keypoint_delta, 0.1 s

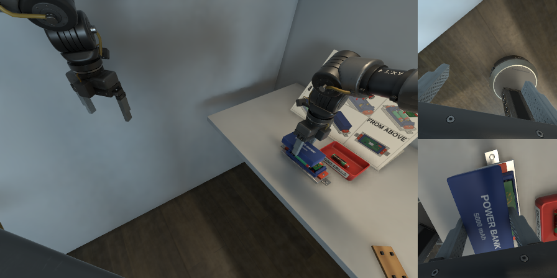R 324 496 443, 0 100 0, 86 0 50, 58. L -283 336 434, 0 100 0, 96 0 -29, 110. Camera 583, 0 72 70, 100 0 0

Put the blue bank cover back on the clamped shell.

R528510499509499503492499495 L500500500499500501499501501
